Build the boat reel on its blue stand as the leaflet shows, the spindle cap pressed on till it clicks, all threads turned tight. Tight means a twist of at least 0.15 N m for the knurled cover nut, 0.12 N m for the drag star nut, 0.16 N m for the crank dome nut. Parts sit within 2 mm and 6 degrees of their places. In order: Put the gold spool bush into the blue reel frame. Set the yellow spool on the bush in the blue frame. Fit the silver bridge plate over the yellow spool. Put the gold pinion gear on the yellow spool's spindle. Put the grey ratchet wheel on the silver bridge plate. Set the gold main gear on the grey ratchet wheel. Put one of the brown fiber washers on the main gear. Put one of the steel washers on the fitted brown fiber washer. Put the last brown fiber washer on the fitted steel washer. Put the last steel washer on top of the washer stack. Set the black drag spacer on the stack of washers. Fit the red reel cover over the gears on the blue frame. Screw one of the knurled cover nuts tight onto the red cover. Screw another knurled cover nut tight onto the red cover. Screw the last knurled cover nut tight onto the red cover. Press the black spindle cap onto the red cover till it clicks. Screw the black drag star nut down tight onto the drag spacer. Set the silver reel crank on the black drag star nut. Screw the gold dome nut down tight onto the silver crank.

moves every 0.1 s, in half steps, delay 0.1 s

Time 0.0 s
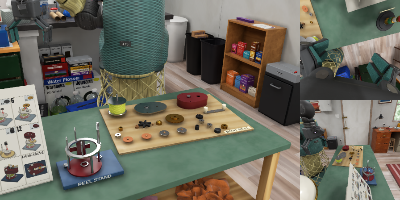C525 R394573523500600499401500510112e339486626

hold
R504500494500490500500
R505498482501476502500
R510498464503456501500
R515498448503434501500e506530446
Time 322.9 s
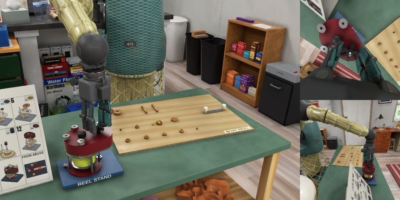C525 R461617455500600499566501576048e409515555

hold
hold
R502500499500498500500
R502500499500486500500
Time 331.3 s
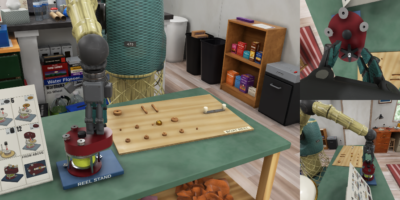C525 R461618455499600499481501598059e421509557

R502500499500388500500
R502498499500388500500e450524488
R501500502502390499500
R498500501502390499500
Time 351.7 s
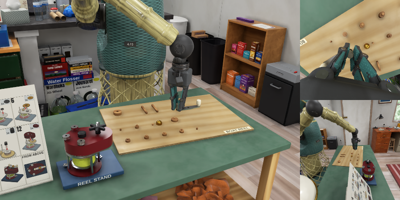C525 R526630516500600500409500541013e428511556

R425458431500498500500e434496500
R425458431498498501500e438498500
R424460434498498501500e442500503
R426458433e446500503
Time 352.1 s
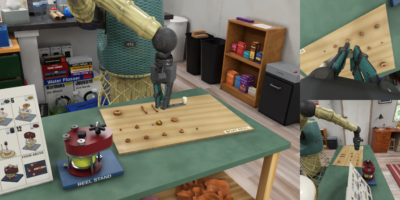C525 R512622504500600500408500540013e418511556

R427458435501498502500e448504502
R426460433
R424460434500498500500
R424458434500496500500
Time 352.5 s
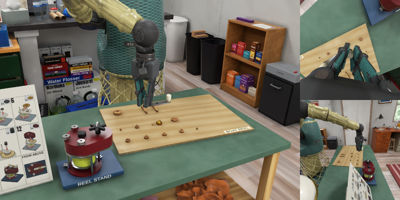C525 R496614489500600500408500539013e406512557

R426458433e461510503
R426462433498498501500e466514498
R425464431e471514498
R423468430498498501500e476514496
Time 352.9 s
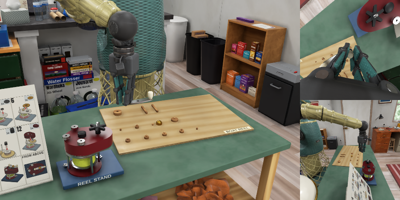C525 R479605475500600500407500537013e398514558

R423474430e480520494
R422488429500498500500
R423502430
R435524442498498501500
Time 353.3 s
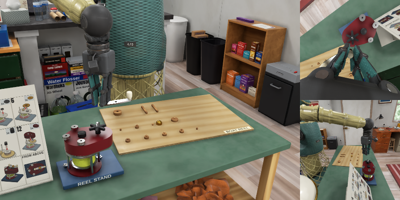C525 R462600460500600500406500535013e393518556

R452544459
R475546476e495534485
R491536491
R499518498
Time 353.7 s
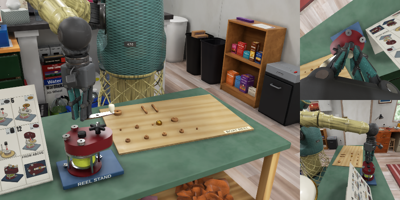C525 R451607451500600500406500534013e392526553

R501504502500498500500
hold
hold
hold
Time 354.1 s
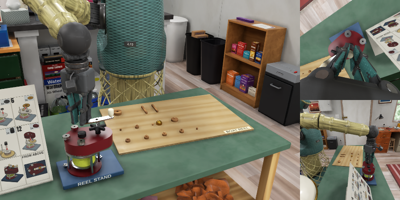C525 R450610450499600500406500534013e392527553

hold
R503498501
hold
R503498501
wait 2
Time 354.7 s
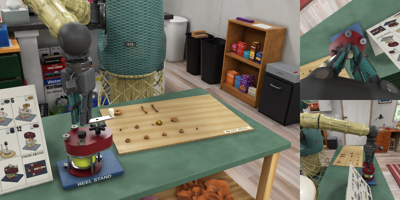C525 R451609450499600500406500534013e392527553

hold
R500500500
R502502499
R502504499502500499500
R502504499
R500504500
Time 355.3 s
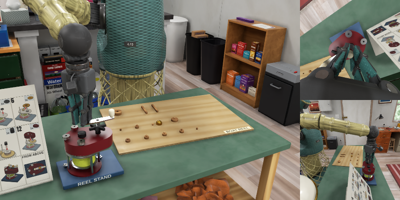C525 R451610450500600500406500534013e392527552

R500504500
R500504500
R500504500
R501504502
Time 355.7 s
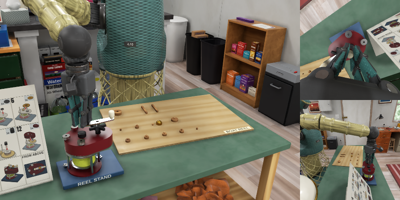C525 R451611450500600500406500534013e392528552

R501502502
R501504502
R500506500
R500508500
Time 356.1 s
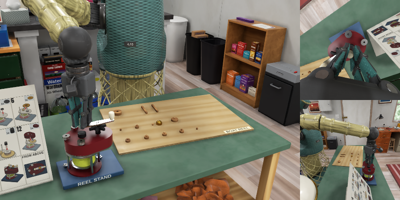C525 R451612450500600500406500534013e392528552

R500508500
R501506502
hold
hold
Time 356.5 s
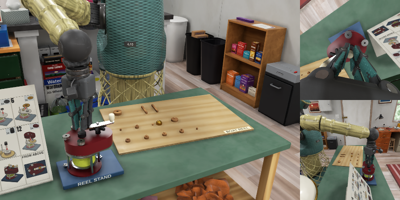C525 R451614450500600500406500534013e392529552

R500500500500500500515
hold
hold
hold
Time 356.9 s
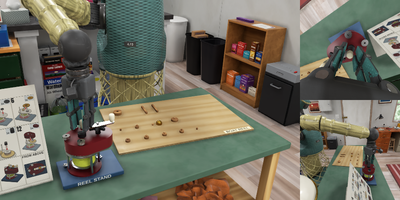C525 R451614450500600500406500534029e392529552

R503498501
R503488501
R501472502500498500500
R502448504500488500500e497482508
R510430511500476500500e494476512
